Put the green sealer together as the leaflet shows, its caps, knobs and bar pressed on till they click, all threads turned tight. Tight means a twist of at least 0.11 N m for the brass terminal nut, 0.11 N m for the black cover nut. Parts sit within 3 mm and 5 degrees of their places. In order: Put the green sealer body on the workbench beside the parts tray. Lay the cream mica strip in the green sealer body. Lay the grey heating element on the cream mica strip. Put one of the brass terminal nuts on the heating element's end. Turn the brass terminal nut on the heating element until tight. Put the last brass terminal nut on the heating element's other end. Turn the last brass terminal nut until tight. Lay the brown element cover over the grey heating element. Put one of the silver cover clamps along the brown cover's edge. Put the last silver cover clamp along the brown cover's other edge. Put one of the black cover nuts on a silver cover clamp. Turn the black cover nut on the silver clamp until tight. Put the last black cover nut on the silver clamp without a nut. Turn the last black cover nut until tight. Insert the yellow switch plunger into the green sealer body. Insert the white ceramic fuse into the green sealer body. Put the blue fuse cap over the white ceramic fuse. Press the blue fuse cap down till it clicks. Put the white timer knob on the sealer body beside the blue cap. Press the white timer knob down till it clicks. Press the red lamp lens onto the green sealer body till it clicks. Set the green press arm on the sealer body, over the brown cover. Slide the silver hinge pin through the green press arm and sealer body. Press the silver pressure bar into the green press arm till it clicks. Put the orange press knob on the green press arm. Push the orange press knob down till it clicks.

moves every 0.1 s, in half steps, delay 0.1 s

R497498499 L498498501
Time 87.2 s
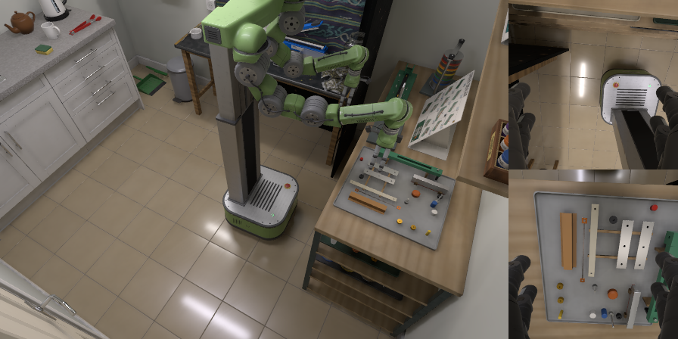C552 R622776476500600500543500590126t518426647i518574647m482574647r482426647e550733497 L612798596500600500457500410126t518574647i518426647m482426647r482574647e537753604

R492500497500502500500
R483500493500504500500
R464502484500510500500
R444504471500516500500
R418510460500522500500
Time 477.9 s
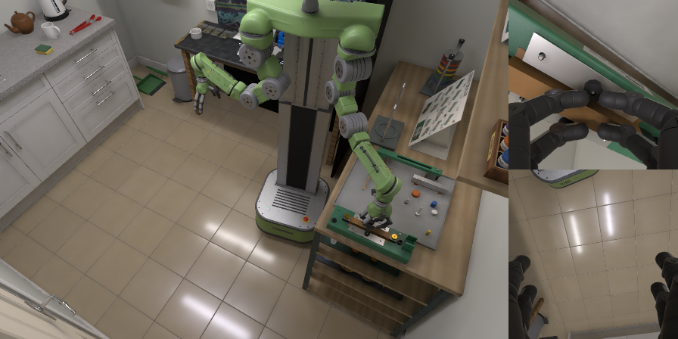C552 R423804597500600500440500420126t518426647i518574647m482574647r482426647e487765561 L615822418503599489597500526008t518513630i518488630m482488630r482512630e593755500

L516500510500376500500
L513498514500376500500
L510498517500378500500
L507500519500376500500
L502500519500376500500
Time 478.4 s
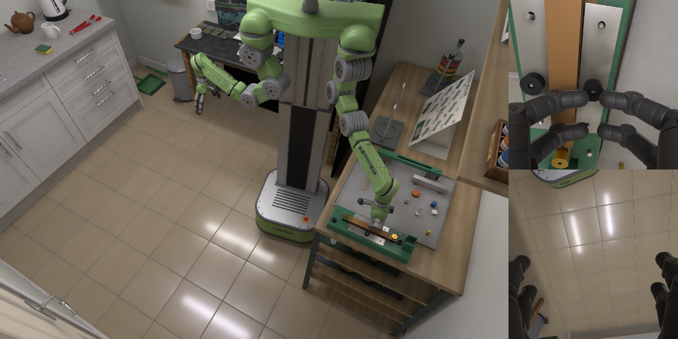C552 R423804597500600500440500420126t518426647i518574647m482574647r482426647e487765561 L618822422512599498520500598009t518513630i518488630m482488630r482512630e593751497

L501500520500376500500
L495498518500376500500
L493500517500378500500
L489498514500378500500
L486500513500376500500
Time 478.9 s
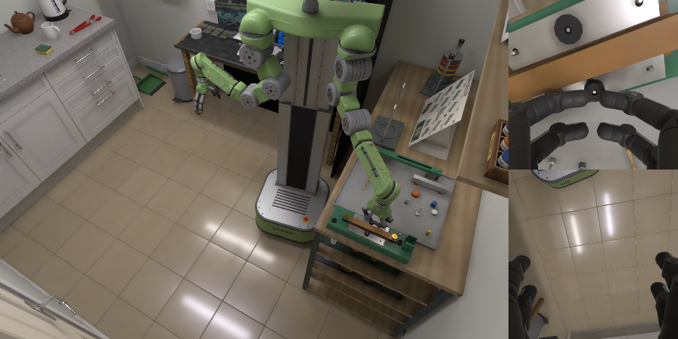C552 R423804597500600500440500420126t518426647i518574647m482574647r482426647e487765561 L616822426507599510415500553009t518513630i518488630m482488630r482512630e594745494

L484498508500376500500
L482500504500376500500
L482498500500376500500
L484500499500384500500
L490498498500426500500
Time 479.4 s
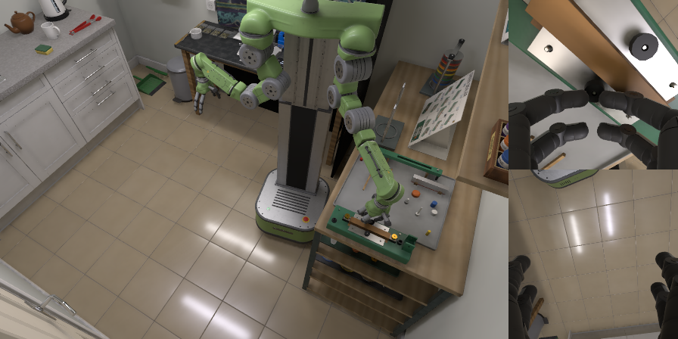C552 R423804597500600500440500420126t518426647i518574647m482574647r482426647e487765561 L612822427495599511409500459009t518513630i518488630m482488630r482512630e596740492

Le498550514
L499498503498496501500
hold
L501500502500500500500
hold
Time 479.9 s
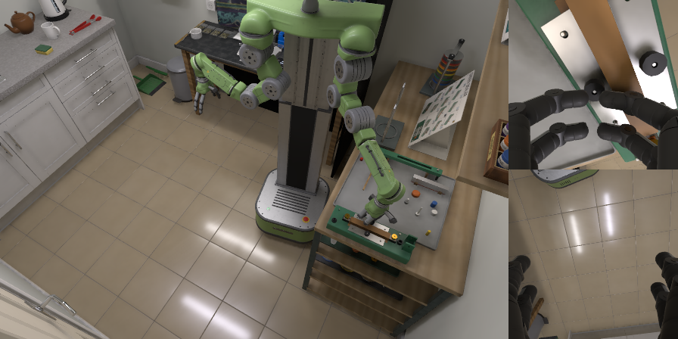C552 R423804597500600500440500420126t518426647i518574647m482574647r482426647e487765561 L611822427494599510415500448009t518513630i518488630m482488630r482512630e596741492

hold
L501510502
L501520502500508500500
L506516504500550500500
L514514506500594500500t500501502i500499502
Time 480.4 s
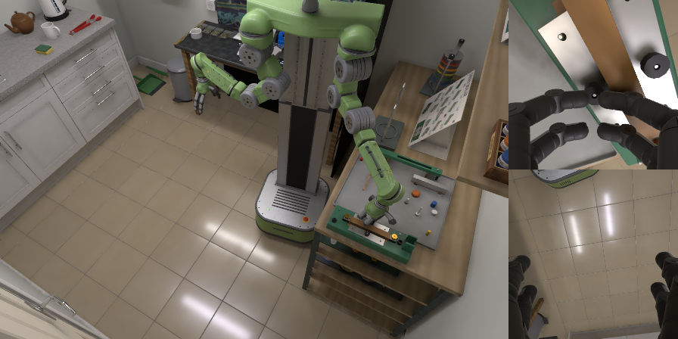C552 R423804598500600500440500420126t518426647i518574647m482574647r482426647e487765561 L612823427496599510408500460007t518511629i518488629m482488630r482512630e596742492

L518512505503618501500
L519512502503624501500t500502503
L519512498503626501500i500499503
L517512494502626499500i500498503
L514512491504624498500t500502504
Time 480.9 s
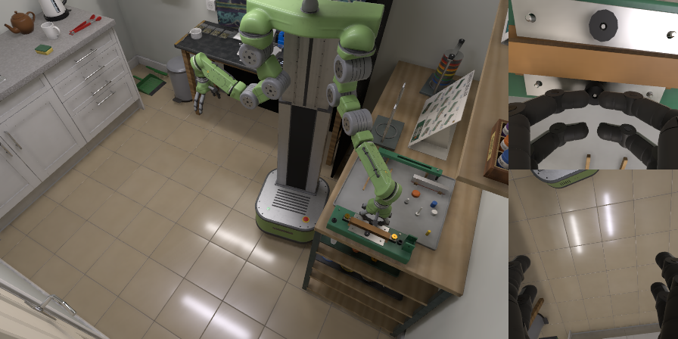C552 R423804597500600500440500420126t518426647i518574647m482574647r482426647e487766561 L616823426507599508421501562007t518512629i518489629m482488630r482512630e594747494

L511512490504624498500i500497503
L509514487504624498500
L506514486501626497500t500503504i500497503
L501514484501626497500i500497504
L498514486501624497500t500504505
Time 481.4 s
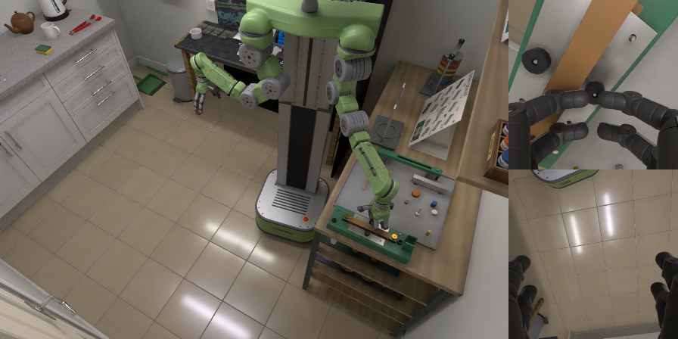C552 R423805598500600500440500420126t518426647i518574647m482574647r482426647e487766561 L618823421511599496530501595007t518511630i518488630m482488630r482512630e593752497

L494514487501624497500
L490514489501624497500i500496504
L489516492501626497500t500505504
L487516495501626497500
L484516499500624500500
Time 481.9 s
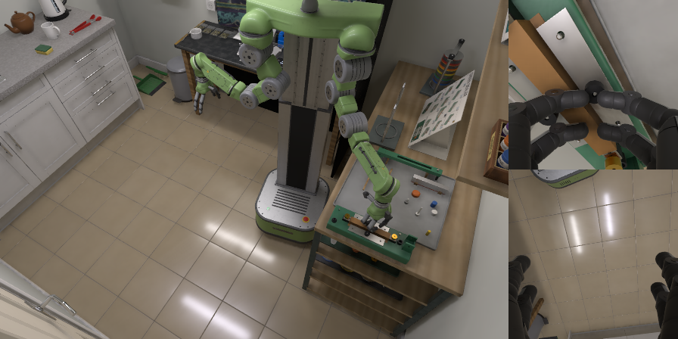C552 R423805598500600500440500420126t518426647i518574647m482574647r482426647e487766561 L614823418503599488596500527007t519511630i518488630m482488630r482512630e593756499

L484516503500624500500t500506504
L486516507500626500500
L486516513500626500500
L491516518500626500500t500505504
L494514520500618500500
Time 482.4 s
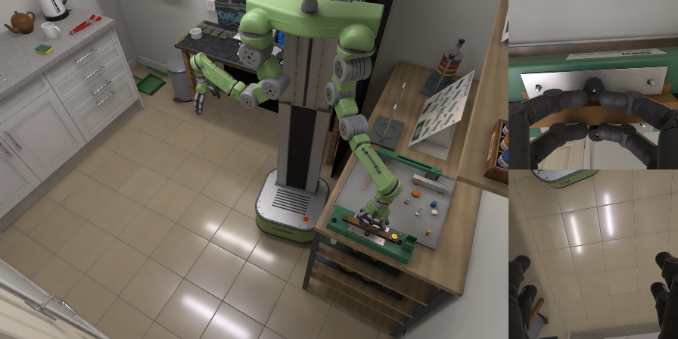C552 R423805597500600500440500420126t518426647i518574647m482574647r482426647e487766561 L609823419491599493560500420010t519513631i518486631m482488630r482512630e594758498

L502506517500576500500
L503496507499524503500
L507496497499458503500
L511498490499408503500
L513500489500382500500t500497498i500499500
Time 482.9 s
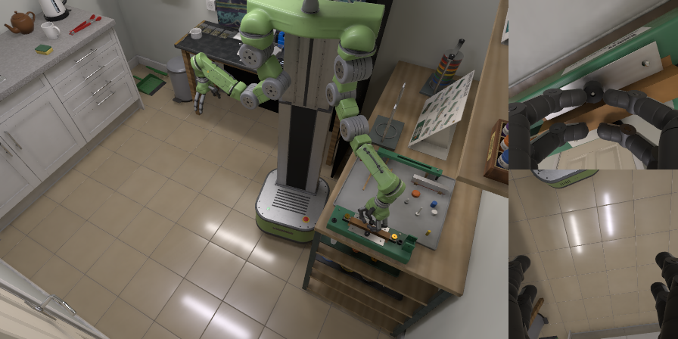C552 R424804597500600500440500420126t518426647i518574647m482574647r482426647e487766561 L610822419491599492567500426015t519517634i518486633m482488630r482512630e595758498

L514500491500378500500t500496497i500499500
L515500495500378500500i500500499
L517500498500378500500t500498498
L519498502500378500500i500501499
L519500507500378500500
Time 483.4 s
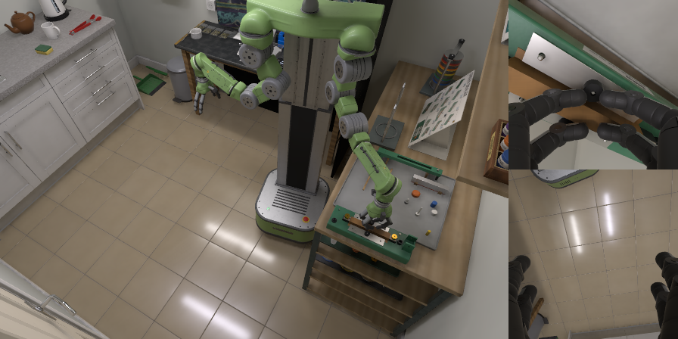C552 R423804597500600500440500420126t518426647i518574647m482574647r482426647e487765561 L615822418504599489593500536010t519513631i518486632m482488630r482512630e593755499

L516500510498376501500i500501499
L513498514500376500500i500501499
L510498517500378500500
L509498518500378500500
L504500518500378500500
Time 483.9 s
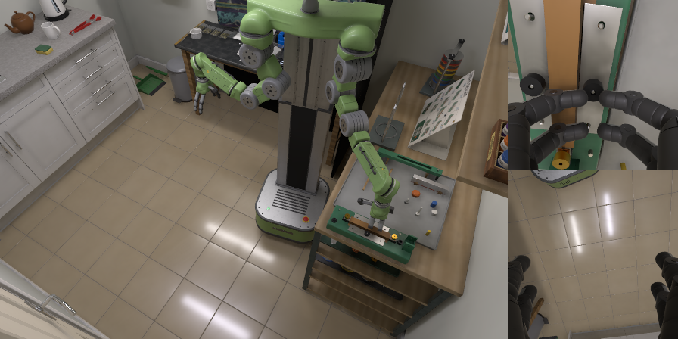C552 R423804597500600500440500420126t518426647i518574647m482574647r482426647e487765561 L618822422512599499511500599009t519512631i518487631m482488630r482512630e593751498

L500500518500378500500
L495500518500378500500
L492500520500376500500
L490498516500376500500
L488498512500386500500
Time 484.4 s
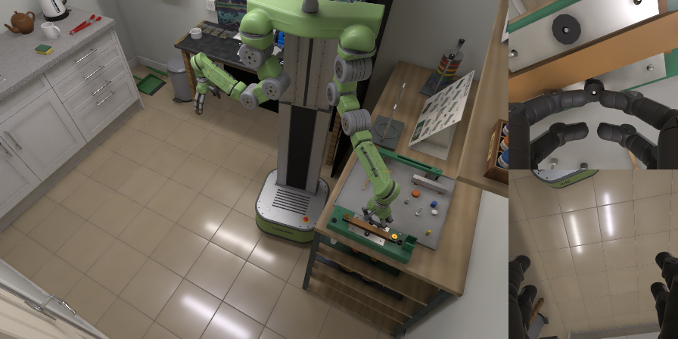C552 R423804597500600500440500420126t518426647i518574647m482574647r482426647e487765561 L616822427507599510417500555009t519512631i518487631m482488630r482512630e594745494

L490498507500426500500
hold
hold
L501500502500500500500
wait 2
L501510502
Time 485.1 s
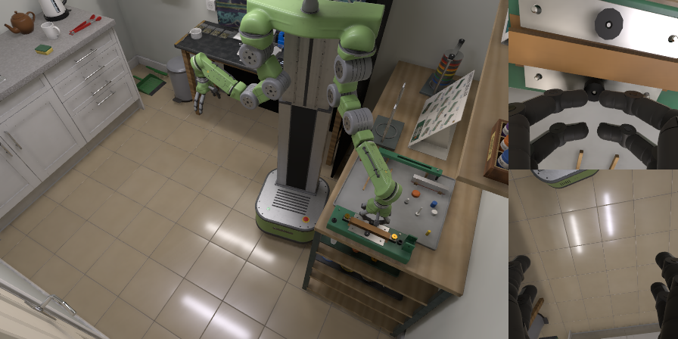C552 R423804597500600500440500420126t518426647i518574647m482574647r482426647e487765561 L615822427505599512406500535009t519512631i518487631m482488630r482512630e595743493

L502518499500508500500
L507516497501548502500
L511514495501594502500
L514514491502618499500t500502502i500499502
L510512489502624499500t500502503
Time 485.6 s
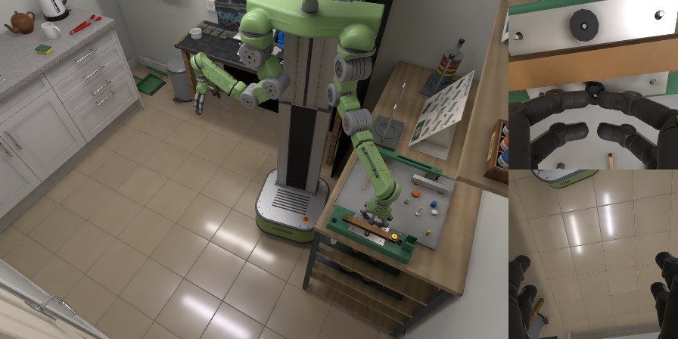C552 R423804597500600500440500420126t518426647i518574647m482574647r482426647e487766561 L617823425509599507438501578005t519510628i518489628m482488630r482512630e594747494

L507512488502624499500t500503504i500498503
L503512488502624499500t500504504i500498504
L501512488501626497500i500497504
L497514488501626497500t500505505
L493514490501624497500i500496504
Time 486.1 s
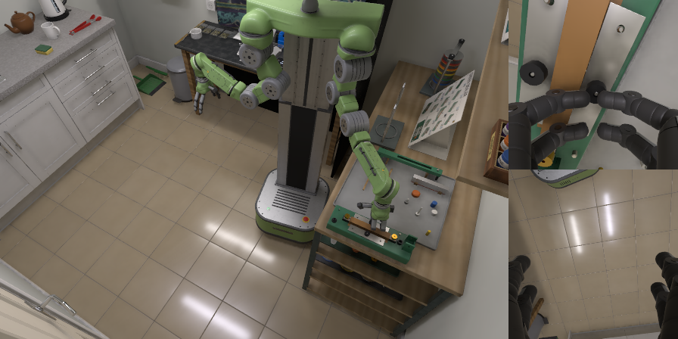C552 R423804597500600500440500420126t518426647i518574647m482574647r482426647e487766561 L618823420511599494541501591006t519511629i518489629m482488630r482512630e593752498

L489514490501624497500t500505505
L486516494501624497500i500496504
L486516498502624499500t499505505i500496504
L486516502500626500500t499506505
L485516505500626500500i500496504
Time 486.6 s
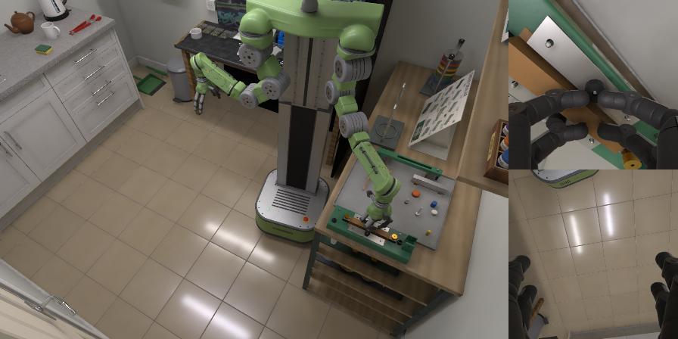C552 R423804597500600500440500420126t518426647i518574647m482574647r482426647e487766561 L614823417500599488600500505008t518512630i518487631m482488630r482512630e594755499

L484518512500624500500t500506504
L486518513500624500500
L487518515500624500500
L492516520500618500500
L496502515499578503500t500505504i500497503
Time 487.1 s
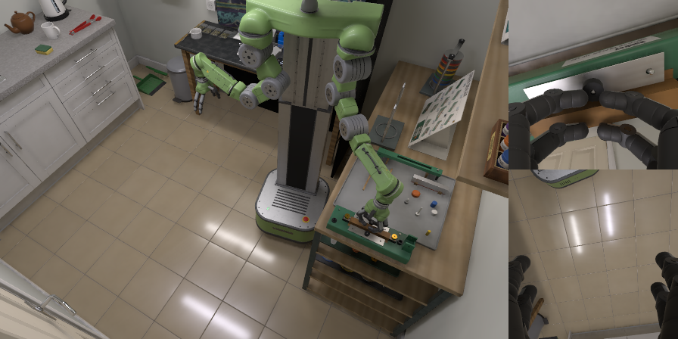C552 R423805597500600500440500420126t518426647i518574647m482574647r482426647e487766561 L609823420491599494552499415009t518513631i518488631m482488630r482512630e595757497

L501488506499524503500t500508504i500493503m500496500r500504500
L507486497499460503500t500512503i500488502m500493500r500507500
L509492491501412502500t500506499i500494499
L511498490500388500500t500499497i500499497
L514498491500384500500
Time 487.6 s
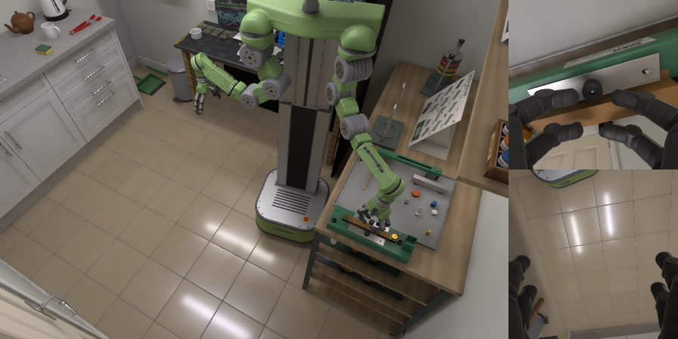C552 R423804597500600500440500420126t518426647i518574647m482574647r482426647e487765561 L611821418494599490586500449026t518522632i518480631m482481630r482519630e594756499

L516498497500384500500t500496498
L517498498500384500500
L517502503500384500500i500501500
L517500503500384500500
L517498507500382500500
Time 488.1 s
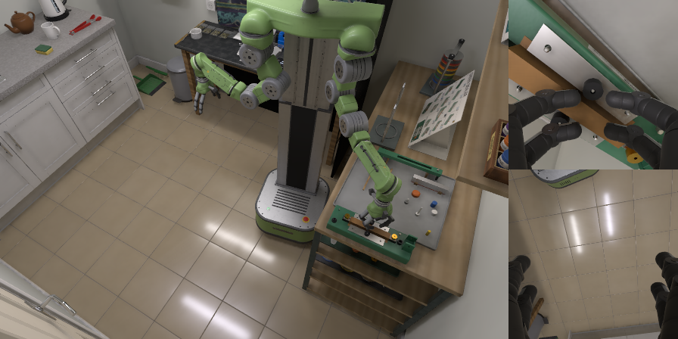C552 R423804597500600500440500420126t518426647i518574647m482574647r482426647e487765561 L615821418505599489592500539022t518519631i518481631m482481630r482519631e593753499

L514498511500382500500
L511500514500384500500
L508500516500384500500
L506498517500384500500
L502500519500384500500
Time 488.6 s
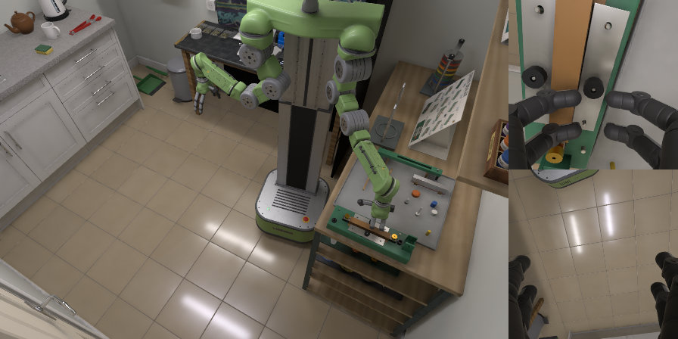C552 R423804597500600500440500420126t518426647i518574647m482574647r482426647e487765561 L618821422512599499513500599022t518519631i518481631m482481630r482519631e593749497

L498500519500382500500
L495500518500382500500
L492498515500384500500
L489498514500382500500
L486498511500382500500
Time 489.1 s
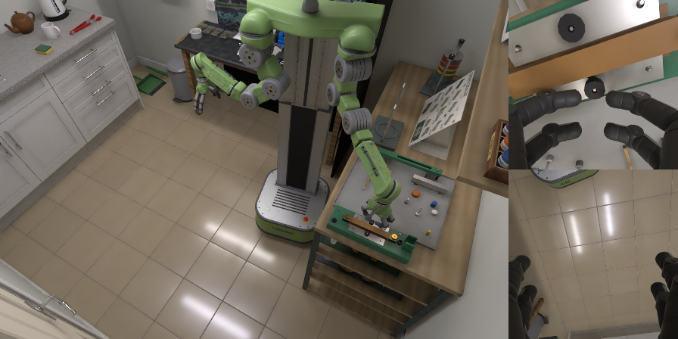C552 R423804597500600500440500420126t518426647i518574647m482574647r482426647e487765561 L616821426508599510420500560022t518519631i518481631m482481630r482519631e594743494

L486498509500390500500
L492500506501430502500
L497500504500472500500
L499500503500496500500
hold
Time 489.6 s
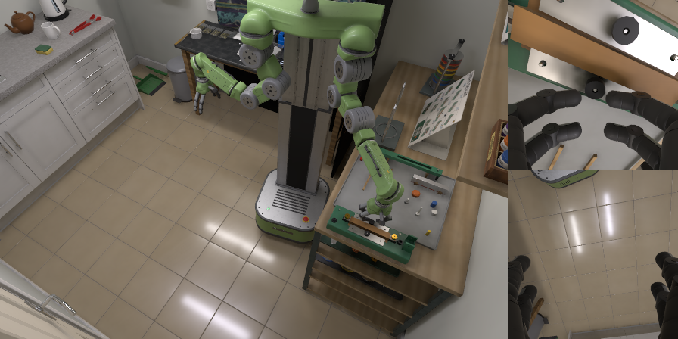C552 R423804597500600500440500420126t518426647i518574647m482574647r482426647e487765561 L614821427502599512401500512022t518519631i518481631m482481630r482519631e595741492

hold
L501504502494500501500
L501508502489500501500t500501500i500499500m500499500r500501500
L501512502486500502500
L501512502484500503500
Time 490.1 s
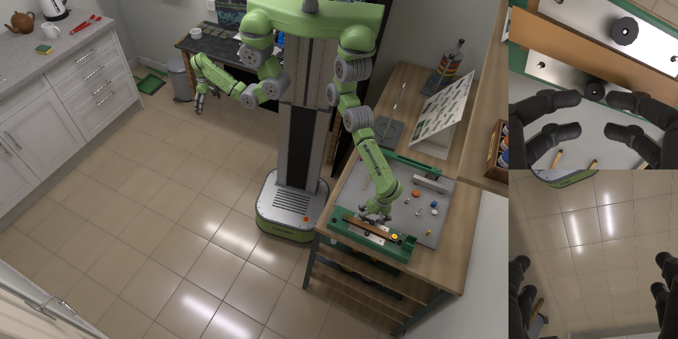C552 R423804597500600500440500420126t518426647i518574647m482574647r482426647e487765561 L614822427501600506401500512023t518519631i518481631m482480631r482520631e595742496

L501512502487500502500
L500506500
L500502500
L500502500498500501500
hold
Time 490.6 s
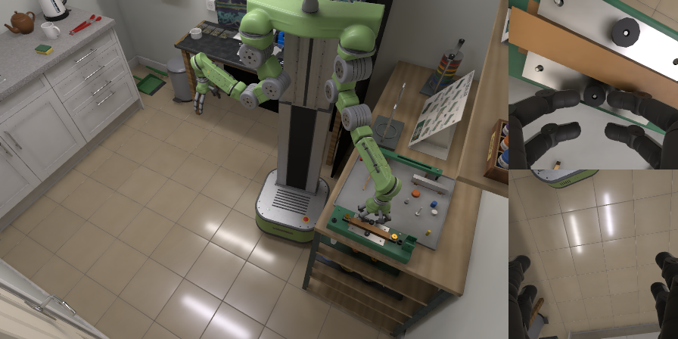C552 R423804597500600500440500420126t518426647i518574647m482574647r482426647e487765561 L614824427500600500401500512023t518520631i518480631m482480631r482520631e594744499

L501500502
L501500502500502500500t500501500i500499500e501494497
L503504501500516500500
L504508498500528500500
L502508499500522500500
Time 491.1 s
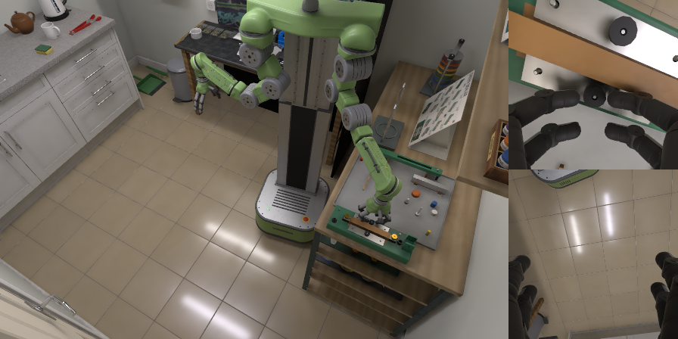C552 R423804597500600500440500420126t518426647i518574647m482574647r482426647e487765561 L614825427500600500403500522025t518520631i518479631m482480631r482520631e594743498

L501504502
L501502502
hold
Lt500497500i500503500m500503500r500497500
Lt500495500i500505500m500505500r500495500
Lt500495500i500505500r500495500
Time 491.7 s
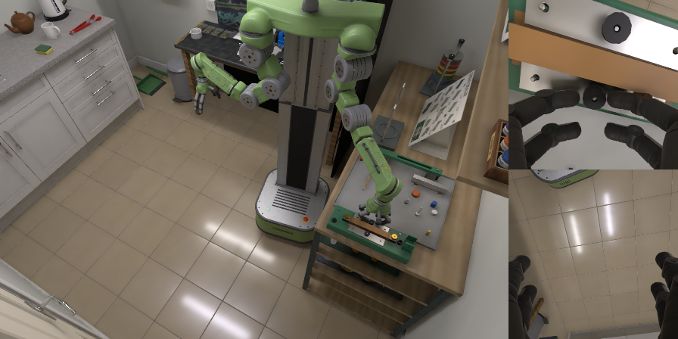C552 R423804597500600500440500420126t518426647i518574647m482574647r482426647e487765561 L615825427499600500403499526021t518518631i518481631m482482631r482518631e594744498

Lt500501500i500505500m500505500r500495500
Li500500499m500505500r500495500
Li500500499m500505500r500495500
Lm500505500r500495500
Lm500505500r500495500
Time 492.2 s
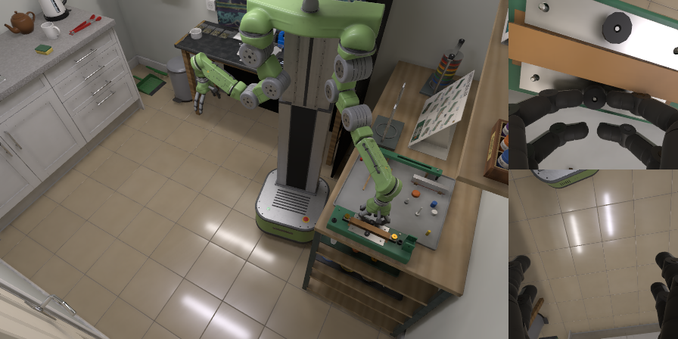C552 R423804597500600500440500420126t518426647i518574647m482574647r482426647e487765561 L615826427500600500403500526020t518519631i518483630m482490631r482510631e594744498

Lm500505500r500495500
Lm500505500r500495500
Lt500489495i500514493m500512492r500488492
Lt500483491i500522486m500519484r500481484
Li500521487m500519485r500481485
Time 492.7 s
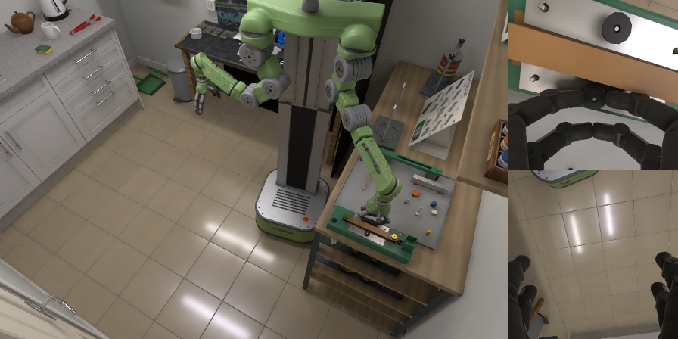C552 R423804597500600500440500420126t518426647i518574647m482574647r482426647e487765561 L615826427500600500403500526016t518516630i518484630m482494630r482506630e594744498

Lt500483490i500524485m500521483r500479483
L500498500500502500500t501480488i500528481m500525479r500475479
L502498499500506500500t501484490i500524485m500520485r500480485
L502500499500510500500r500479485
Lt499481487i500528480m500524481r500476480
L502500499t499478484i500531476m500527476r500473476
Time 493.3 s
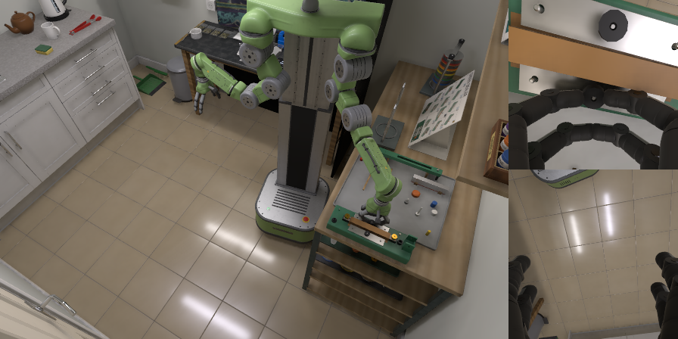C552 R423804597500600500440500420126t518426647i518574647m482574647r482426647e487765561 L615826427500600500405500531015t519515631i518484630m482495629r482505629e594744498

hold
Lt500482488i500527481m500523482r500477481
L502500499500506500500t500480486i500530478m500525479r500474478
Re500498500 L505500497500526500500t500478483i500533473m500528474r500471474e501520502
L507500497500546500500t501475480i500536469m500531470r500469469
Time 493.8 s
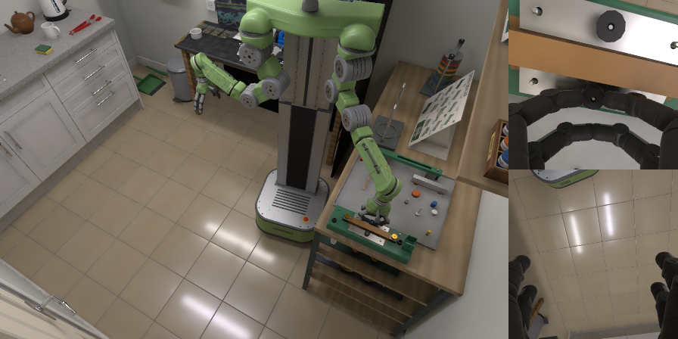C552 R423804597500600500440500420126t518426647i518574647m482574647r482426647e487765561 L615826427500600500407500538015t517515630i518484630m482495629r482505629e594745498

L507500497500538500500t501473478i500538465m500533465r500467465
Lt502472477i500538463m500534463r500466463
Lt501472476
L502500499i500539461
L502500499500504500500
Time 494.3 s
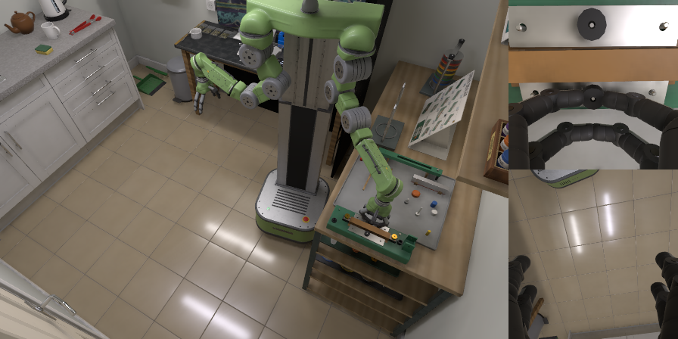C552 R423804597500600500440500420126t518426647i518574647m482574647r482426647e487765561 L616825426500600500415500553014t518514631i518484631m482495629r482505629e595747498

L505500497500526500500
L506500495500544500500
L506500495500536500500
hold
hold
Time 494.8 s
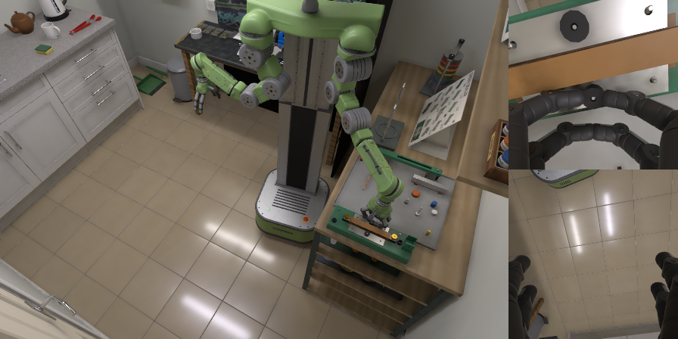C552 R423804597500600500440500420126t518426647i518574647m482574647r482426647e487765561 L617825426500600500429500571014t519514631i518484631m482495629r482505629e595748498

hold
Lt500484489i500525484m500521484r500478484
Lt500500501i500501500m500501500r500499500
Lt500501500i500500501m500500501r500500501
Lt499501500i500498500m500499500r500501500
Lt500501499i500498500m500499499r500501499
Lt500502499i500497500m500498499r500502499
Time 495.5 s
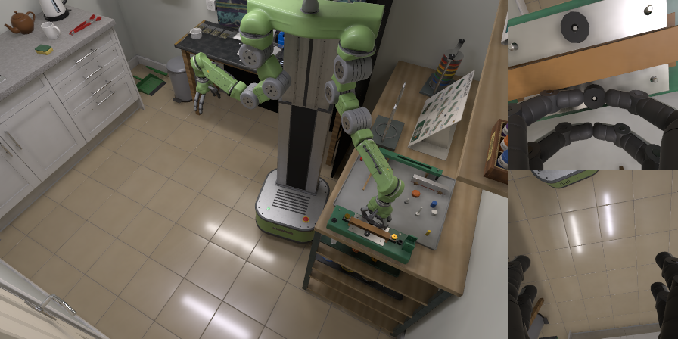C552 R423804597500600500440500420126t518426647i518574647m482574647r482426647e487765561 L617825426500600500429500571018t519517632i518483631m482493630r482507630e595748498

Lt500506499i500491500m500489500r500511500
Lt499506498i500489499m500488500r500512500
Lt499503499i500488499m500489501r500511501
Lt500499500
Li500494500
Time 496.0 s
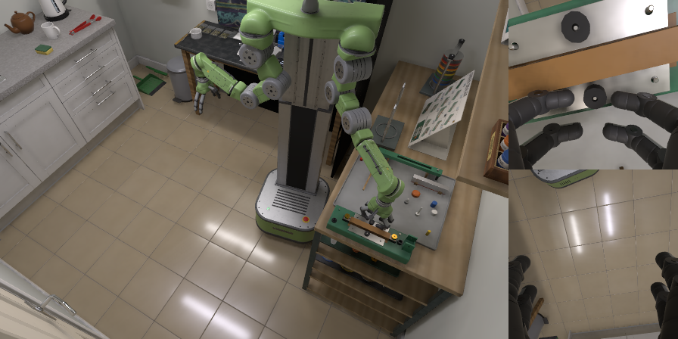C552 R423804597500600500440500420126t518426647i518574647m482574647r482426647e487765561 L617825426500600500429500571034t518523630i518473630m482481630r482519630e595748498

Lt500498500
Li500498501
Lt500499500i500500501
Li500501501
Li500502501
Li500502501
L497500504501486502500i500503501
L494500505501458502500
L492500506500436500500i500503500
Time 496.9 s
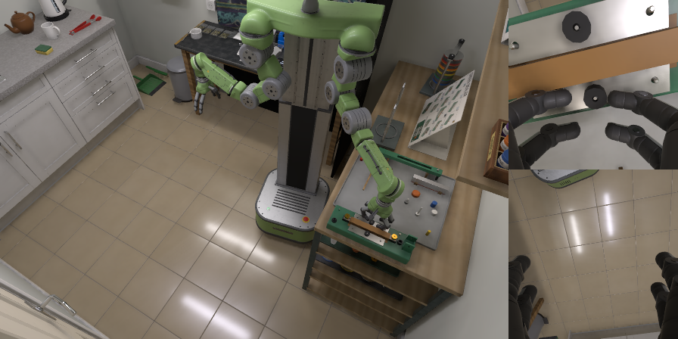C552 R423804597500600500440500420126t518426647i518574647m482574647r482426647e487765561 L616825426500600500424500565031t519520631i518473631m482480630r482520631e595747498

L492498506500428500500i500503500
L492500506500444500500t500496500i500506499m500505500r500495500
L497498504500472500500
L499500503500492500500i500505500m500505500r500495500
Lt500502500i500505500m500505500r500495500
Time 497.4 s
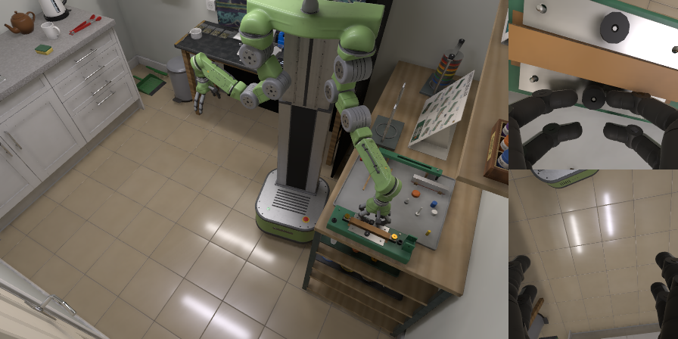C552 R423804597500600500440500420126t518426647i518574647m482574647r482426647e487765561 L615825427500600500404500527023t518518631i518479630m482483630r482517631e594746499

Li500505500m500505500r500495500
Li500505500m500505500r500495500
Li500500499m500505500r500495500
Li500499500m500505500r500495500
Lm500505500r500495500
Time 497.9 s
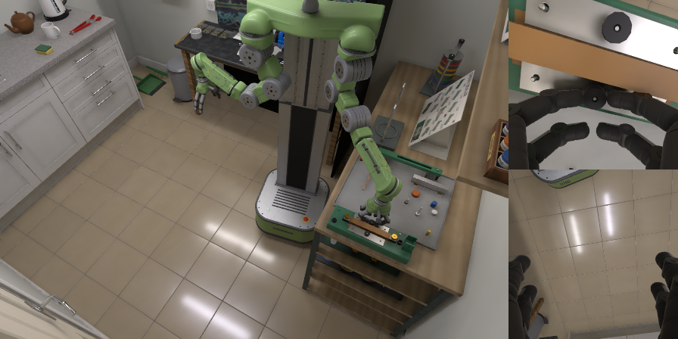C552 R423804597500600500440500420126t518426647i518574647m482574647r482426647e487765561 L615826427500600500404500526021t518520631i518483631m482490631r482510631e594746499

Lm500505500r500495500
Lt500488495i500516492m500514491r500486491
Lt500477486i500530478m500526476r500474475
Lt500474482i500535470m500531467r500469467
Lm500530470r500470469
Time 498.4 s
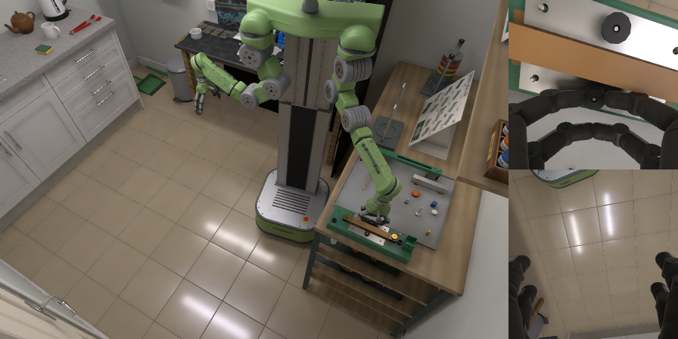C552 R423804597500600500440500420126t518426647i518574647m482574647r482426647e487765561 L615826427500600500404500526016t519516630i518484630m482495629r482505629e594746499

Lt500479485i500531476m500527476r500473476
Lt500483488i500527481m500523482r500477481
L503500501500504500500t500482487i500529479m500524480r500475479
L503500501500510500500t501479484i500532474m500527475r500472474
L503500501500510500500t501477482i500535470m500530471r500470470
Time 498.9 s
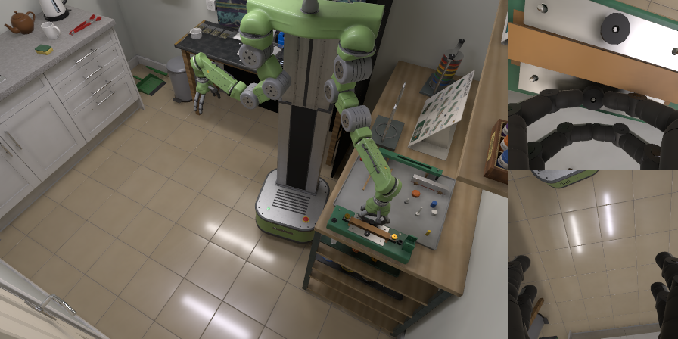C552 R423804597500600500440500420126t518426647i518574647m482574647r482426647e487765561 L614826427500600500404500528016t517516630i518484630m482495629r482505629e594746499

Lt502474479i500537466m500532466r500467466
Lt502474477i500538463m500533464r500467463
L503500501
hold
L504500500500516500500
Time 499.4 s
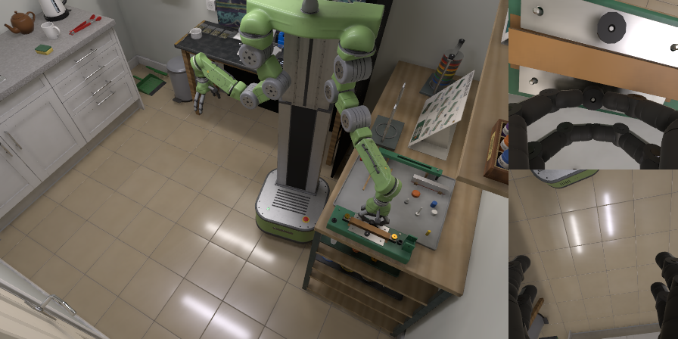C552 R423804597500600500440500420126t518426647i518574647m482574647r482426647e487765561 L615825427500600500405500531015t517515630i518483630m482495629r482505629e594746499

L508500498500540500500
L508500498500544500500
L506500499500526500500
hold
hold
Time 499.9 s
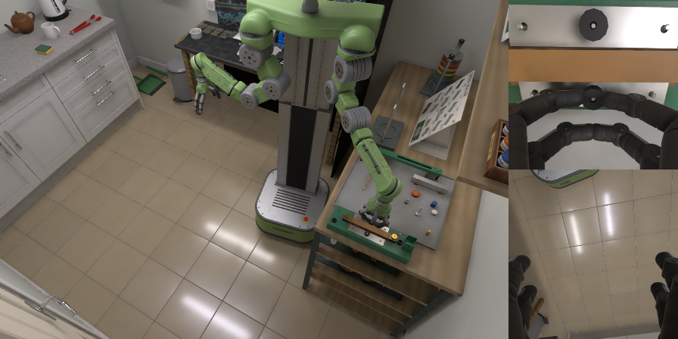C552 R423804597500600500440500420126t518426647i518574647m482574647r482426647e487765561 L615826426500600500415500552015t518515630i518483630m482495629r482505629e594747498

L505500497500528500500
L509500496500550500500
L507500497500540500500
hold
L502500499499504503500
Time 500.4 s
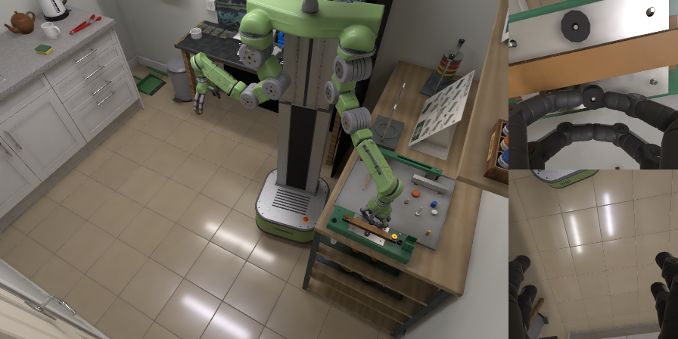C552 R423804597500600500440500420126t518426647i518574647m482574647r482426647e487765561 L616826426501600500429500570016t518515630i518483630m482495629r482505629e595747498

hold
hold
Lt501479484i499533474m500528475r500472474
Lt500492495i500514493m500512493r500488493
Lt500501500i500501500m500501500r500499500
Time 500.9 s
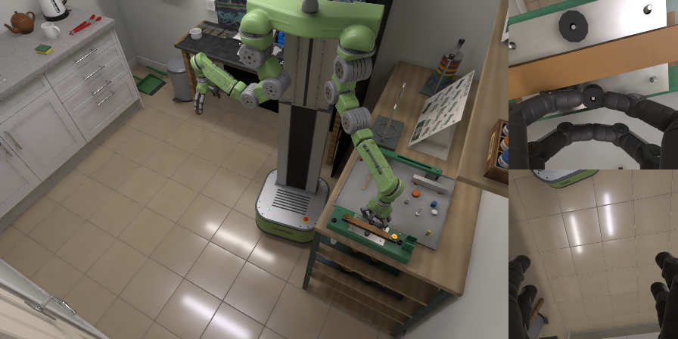C552 R423804597500600500440500420126t518426647i518574647m482574647r482426647e487765561 L617826426500600500429500571016t517515630i518484631m482495629r482505629e595748498

Lt500501500i500499500m500499500r500501500
Lt500501500i500498500m500498500r500501500
L500500500t500501499i500497500m500498499r500502499
Lt500504499i500494500m500494500r500506500
Lt501506499i500490500m500488500r500512500
Lt501504500i500489500m500489501r500511501
